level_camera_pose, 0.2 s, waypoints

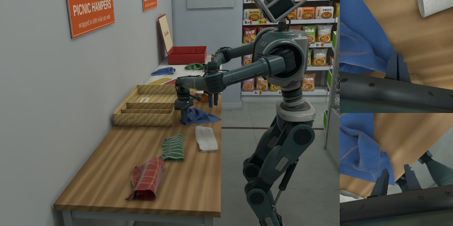R 214 638 1903, 1 100 -1, 72 0 70, 34. L 49 682 1780, 1 100 0, -59 0 -81, 2. Base. Camera 706, -1 34 94, 100 4 0
R554660726501600499572500570034 L512670695501600500441500419002 B500500500

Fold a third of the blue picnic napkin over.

R552660721500600499580500561034 L509670695501600500441500419000
